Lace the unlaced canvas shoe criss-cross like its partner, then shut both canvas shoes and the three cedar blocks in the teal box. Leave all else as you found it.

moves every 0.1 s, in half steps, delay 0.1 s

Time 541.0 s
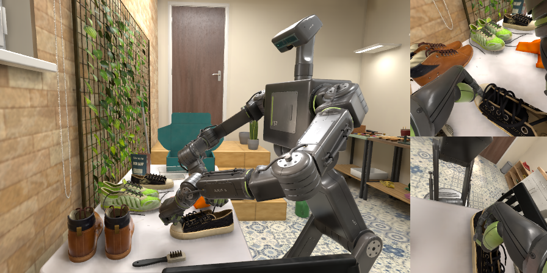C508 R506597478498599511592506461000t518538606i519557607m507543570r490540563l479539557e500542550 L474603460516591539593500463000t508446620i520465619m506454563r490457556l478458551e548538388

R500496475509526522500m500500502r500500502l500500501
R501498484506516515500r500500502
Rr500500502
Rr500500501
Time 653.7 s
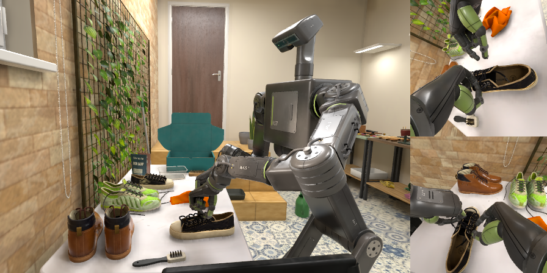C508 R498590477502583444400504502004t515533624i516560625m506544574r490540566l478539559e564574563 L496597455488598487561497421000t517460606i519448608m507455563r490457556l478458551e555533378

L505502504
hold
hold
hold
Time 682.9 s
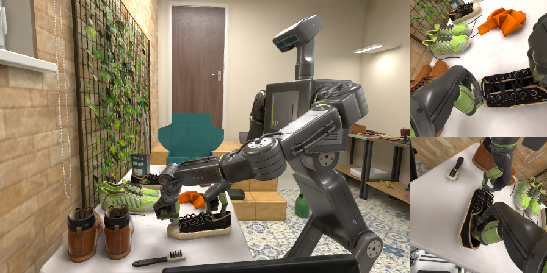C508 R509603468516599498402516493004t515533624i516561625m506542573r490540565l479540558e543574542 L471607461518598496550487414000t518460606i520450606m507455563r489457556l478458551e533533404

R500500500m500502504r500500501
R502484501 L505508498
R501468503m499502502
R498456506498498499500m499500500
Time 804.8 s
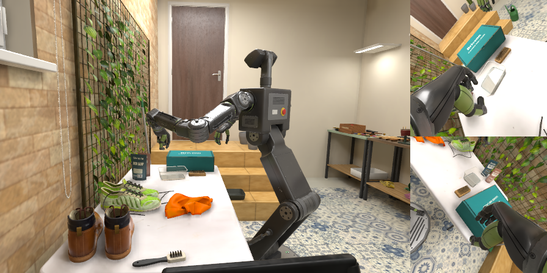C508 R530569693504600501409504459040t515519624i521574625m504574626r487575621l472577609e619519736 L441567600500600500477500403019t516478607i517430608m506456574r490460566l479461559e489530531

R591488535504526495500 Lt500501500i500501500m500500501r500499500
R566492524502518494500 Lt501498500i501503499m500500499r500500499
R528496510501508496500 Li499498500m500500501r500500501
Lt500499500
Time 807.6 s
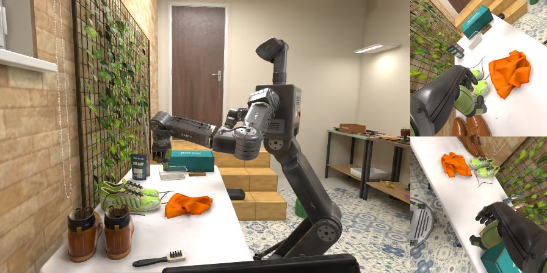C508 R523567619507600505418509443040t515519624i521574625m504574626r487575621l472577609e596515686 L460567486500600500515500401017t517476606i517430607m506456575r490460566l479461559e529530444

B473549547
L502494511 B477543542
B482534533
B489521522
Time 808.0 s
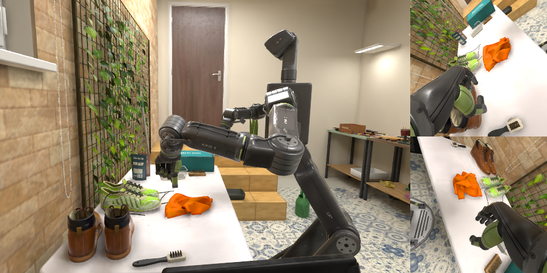C508 R517567585506600507427509433040t515519624i521574625m504574626r487575621l472577609e580515662 L473567445500600501528501404017t517476606i517430607m506456575r490460566l479461559e547530412

B495509509
hold
hold
hold
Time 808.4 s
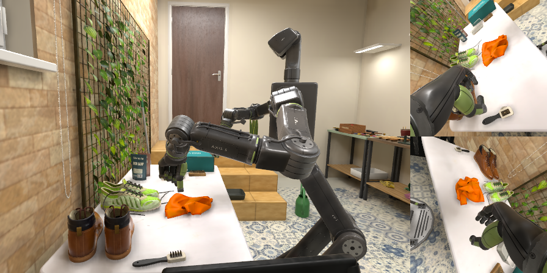C508 R517567580506600506428509431040t515519624i521574625m504574626r487575621l472577609e577514655 L476567439500600500531500405017t517476606i517430607m506456575r490460566l479461559e552530404

hold
hold
hold
hold
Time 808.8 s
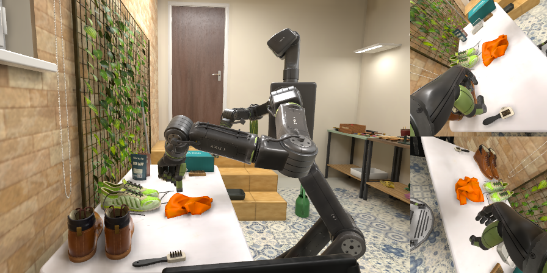C508 R516567580506600506428509431040t515519624i521574625m504574626r487575621l472577609e576515655 L476567438500600500531500405017t517476606i517430607m506456575r490460566l479461559e552530405

hold
hold
L489540482
L478582459
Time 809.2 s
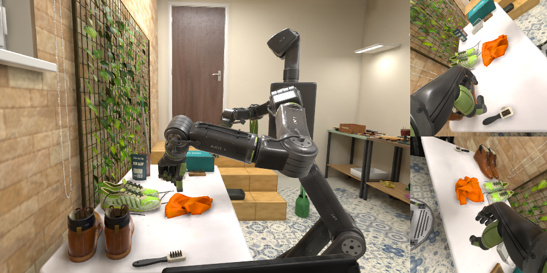C508 R516567580506600506428509431040t515519624i521574625m504574626r487575621l472577609e576515655 L475568438500600500531500405017t517476606i517430607m506456575r490460566l479461559e552530404

L474598451
L474598451
L476594454
L478590459
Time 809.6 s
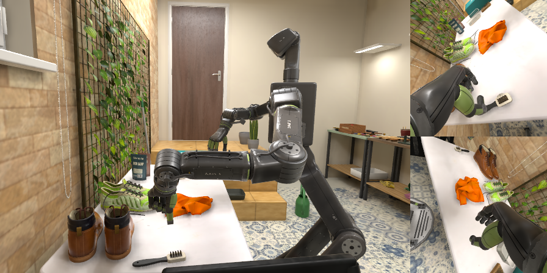C508 R516567580506600506428509431040t515519624i521574625m504574626r487575621l472577609e576515655 L470590428500600500531500405017t517476606i517430607m506456575r490460566l479461559e548535408

L482584471
L491578482
L496568492
L501556498
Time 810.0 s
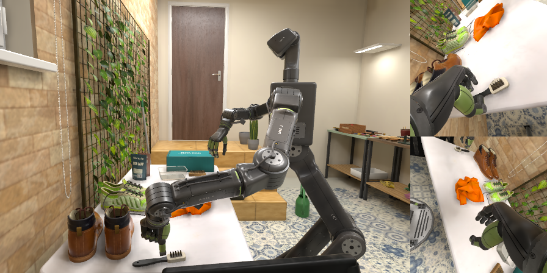C508 R516567580506600506428509431040t515519624i521574625m504574626r487575621l472577609e576515655 L466608422500600500530500405017t517476606i517430607m506456575r490460566l479461559e540541415

L502542501
L502528501
L502514501
hold
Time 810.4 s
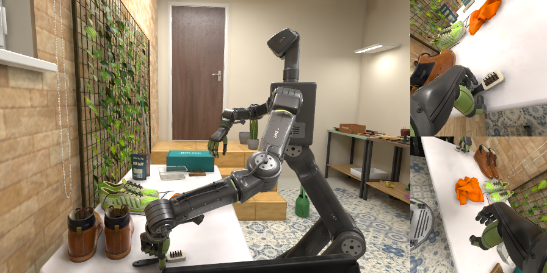C508 R516567580506600506428509431040t515519624i521574625m504574626r487575621l472577609e576515655 L466617422500600500530500405017t517476606i517430607m506456575r490460566l479461559e536545420

hold
Lt501495500i501505500
hold
Li500505500
R502498501 Li500505500
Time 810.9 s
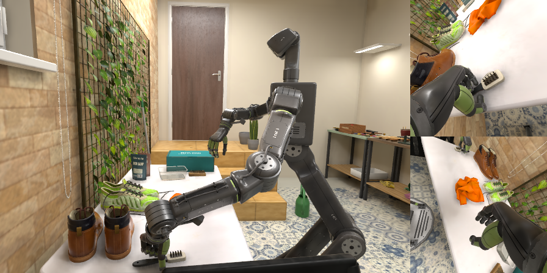C508 R516567580506600506428509431040t515519624i521574625m504574626r487575621l472577609e576515655 L466617422500600500530500405012t517472606i518434608m506456575r490460566l479461559e536545420

Lt500499500i500505500
Lt500499500i501505500
Lt500497500i501505500
Lt500496500i501505500
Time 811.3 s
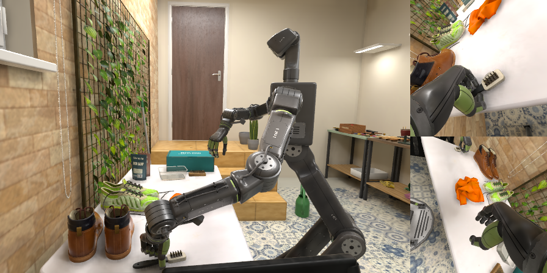C508 R516567580506600506428509431040t515519624i521574625m504574626r487575621l472577609e576515655 L466617422500600500530500405007t518470606i518439608m506456575r490460566l479461559e536545420

Lt500496500i500505500
Lt500499499i500501499m500500499r500500499
Lt500497497i500503497m500500497r500500498l500500498
Lt501496497i501504497r500500497
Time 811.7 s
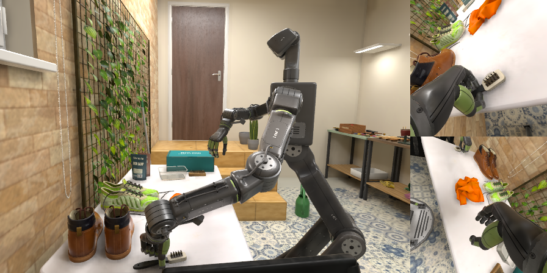C508 R516567580506600506428509431040t515519624i521574625m504574626r487575621l472577609e576515655 L466617422500600500530500405004t517468607i518442609m506456574r490460566l479461559e536545420

Lm500500497r500500497l501500497
Lt500496498i501506497m500500497r500500497
Lm500500497r500500497l501500498
Lt500496498m500500497r500500497l500500498
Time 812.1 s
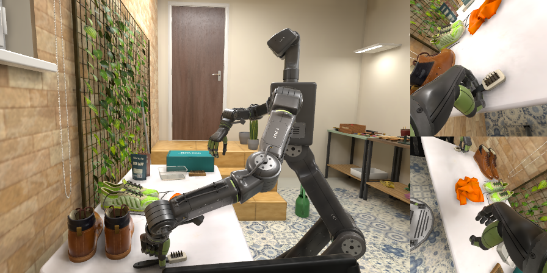C508 R516567580506600506428509431040t515519624i521574625m504574626r487575621l472577609e576515655 L466617422500600500530500405003t518467606i518442608m506456571r490460563l479461556e536545420

Lm500500497r500500497l500500498
hold
Lm500500497r500499497l500499498
L502496501
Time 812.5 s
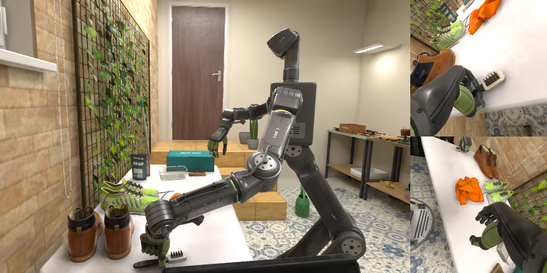C508 R516567580506600506428509431040t515519624i521574625m504574626r487575621l472577609e576515655 L466617422500600500530500405003t518467606i518442608m506456567r491460559l479461554e536545420

L502490501m500500497l500499498
L502482501m500499498r499499499
L504478501
L503478503
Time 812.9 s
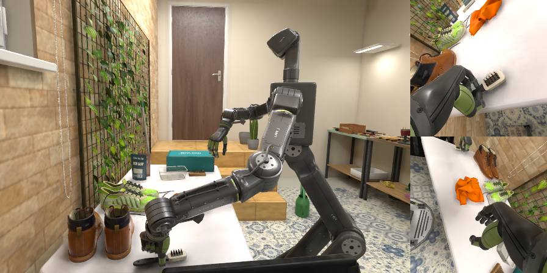C508 R516567580506600506428509431040t515519624i521574625m504574626r487575621l472577609e576515655 L466615422500600500530500405003t518467606i518442608m506456563r490459557l479460552e537545419

Lm500499499r500499499l500499499
L502494501
hold
hold
hold
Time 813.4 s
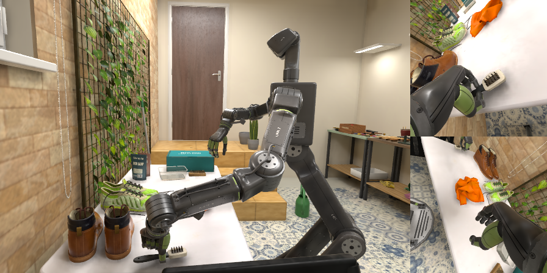C508 R516567580506600506428509431040t515519624i521574625m504574626r487575621l472577609e576515655 L466613422500600500530500405004t518467606i518442608m506454562r490458556l478459551e538544418

L502496501
L500496500
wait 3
L525498515498482499500
L545498530497462497500
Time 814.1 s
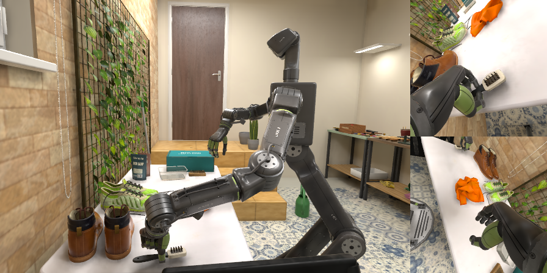C508 R516567580506600506428509431040t515519624i521574625m504574626r487575621l472577609e576515655 L466613422500600500530500405004t518467606i518442608m506454562r490458556l478459551e537544418

L557496536495454496500
L557494538497452497500
L556498540498452495500
L556498540498452495500
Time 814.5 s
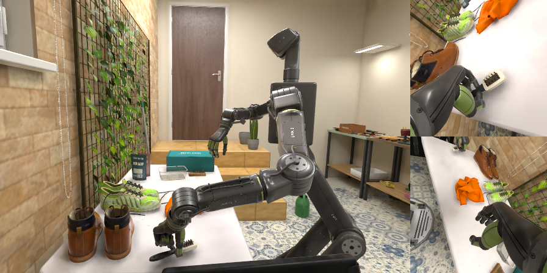C508 R516567580506600506428509431040t515519624i521574625m504574626r487575621l472577609e576515655 L476613428503600497558496419004t518467606i518442608m506454562r490458556l478459551e558544412

L556498540495452496500
L557498538495452496500
L557498538498452495500
L554500535498452495500
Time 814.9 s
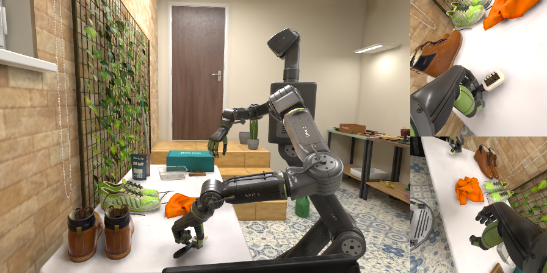C508 R516567580506600506428509431040t515519624i521574625m504574626r487575621l472577609e575515655 L488613437507600496583492444004t518467606i518442608m506454562r490458556l478459551e575543411

L536506525497466497500
L519512513498482499500
L507516504
L501518503
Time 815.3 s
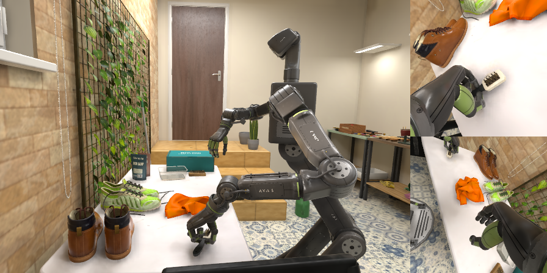C508 R516567580506600506428509431040t515519624i521574625m504574626r487575621l472577609e575515655 L497614442509600496594490467004t518467606i518442608m506454562r490458556l478459551e586548417

L500512500
hold
hold
Lt500498499i501504499
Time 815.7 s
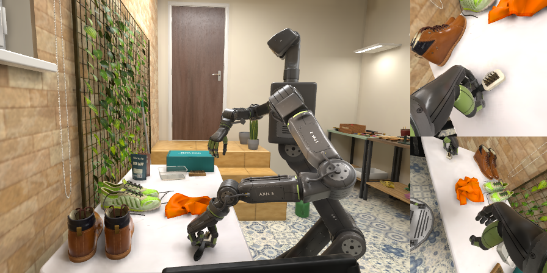C508 R516567580506600506428509431040t515519624i521574625m504574626r487575621l472577609e575515655 L497616442509600497594490467004t518467606i518442608m506454562r490458556l478459551e586549418

Lt500499500i500501500
Lt500502500i500498500
Lt500504500i499496500
Lt499510499i499489499m500501502r500501502l500501501
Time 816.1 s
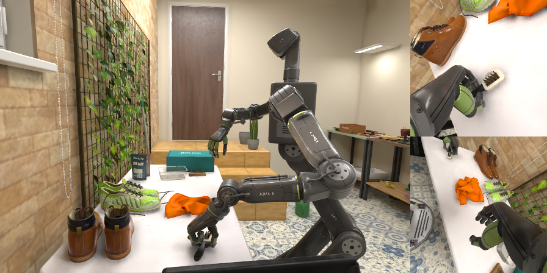C508 R516567580506600506428509431040t515519624i521574625m504574626r487575621l472577609e575515655 L497616442509600497594490467005t518468607i518441608m506454562r490458556l478459551e586549418

Lt499513501i498484500m500501506r500501504l500501503
Lt499509501i498484499l500502506
Lt499503500i498488500m500500506r500501507l501501505
Li499492500m500500506r500501505l500500502
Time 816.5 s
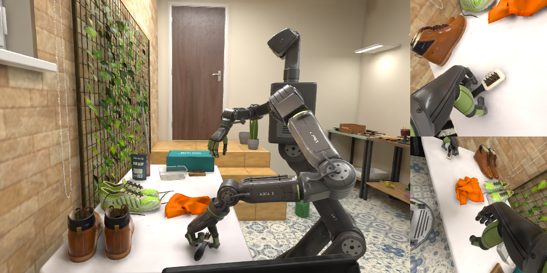C508 R516567580506600506428509431040t515519624i521574625m504574626r487575621l472577609e575515655 L497616442509600497594490467024t517480607i517427607m506456567r490459559l478460554e586549418

Li499496501m500501505r500501504l500500502
Li499498501r500500502l500500502
Li500500502r500500502
Li500501502m500500501l501500502
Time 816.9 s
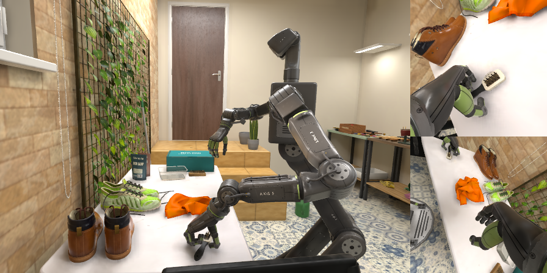C508 R516567580506600506428509431040t515519624i521574625m504574626r487575621l472577609e575515655 L497616442509600497594490467026t516480606i516421606m506457573r490460565l478460558e586549418

Li500502502
Li500503501
Li500504501
hold
Li500503501
hold
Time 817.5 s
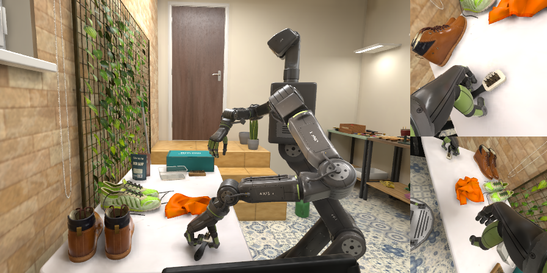C508 R516567580506600506428509431040t515519624i521574625m504574626r487575621l472577609e575515655 L497616442509600497594491467024t516480606i516425608m506456574r490460566l479461559e586549418

hold
L502492501
L502472501
L502448501
L504432499i500500499
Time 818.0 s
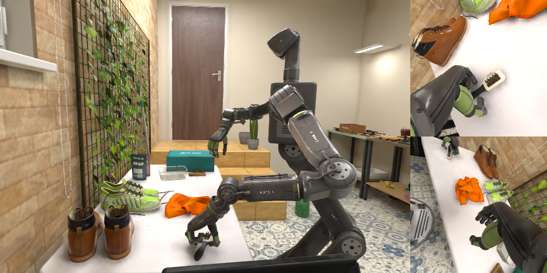C508 R516567580506600506428509431040t515519624i521574625m504574626r487575621l472577609e575515655 L497614442509600497594490467023t516479606i516427609m506456574r490460566l479461559e586548417

L505418498
L508402494
L511392493
L513390494
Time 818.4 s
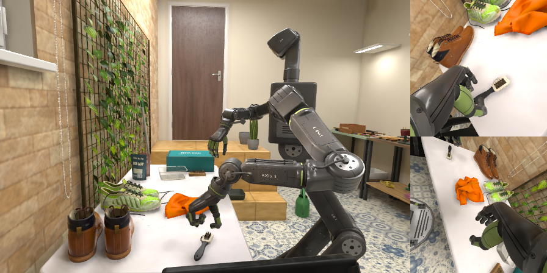C508 R516567580506600506428509431040t515519624i521574625m504574626r487575621l472577609e575515655 L498596441509600496594490467023t516479606i517427608m506456574r490460566l479461559e587542412

L510412497
L504454499
hold
L500498500
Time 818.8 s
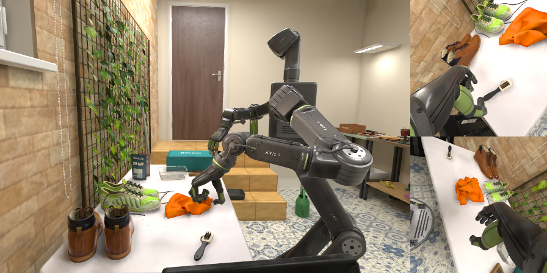C508 R516567580506600506428509431040t515519624i521574625m504574626r487575621l472577609e575515655 L500579440509600496594490467023t516479606i517427608m506456574r490460566l479461559e588536409

hold
hold
hold
hold
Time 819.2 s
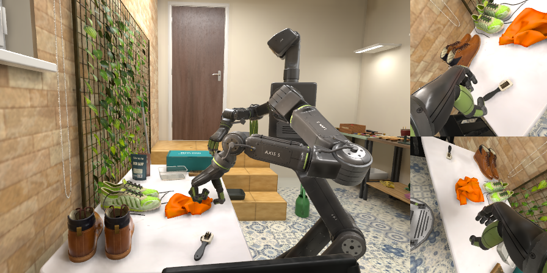C508 R516567580506600506428509431040t515519624i521574625m504574626r487575621l472577609e575515655 L500579440509599496594490467023t516479606i517427608m506456574r490460566l479461559e588536409

hold
hold
hold
hold
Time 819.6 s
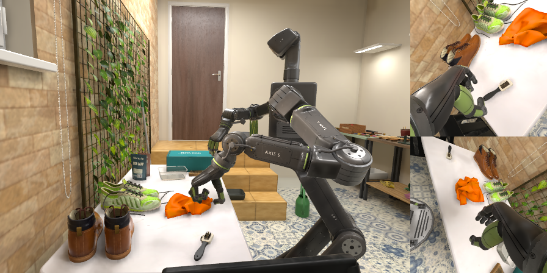C508 R516567580506600506428509431040t515519624i521574625m504574626r487575621l472577609e575515655 L500579440509599496594490467023t516479606i517427608m506456574r490460566l479461559e588536409

done
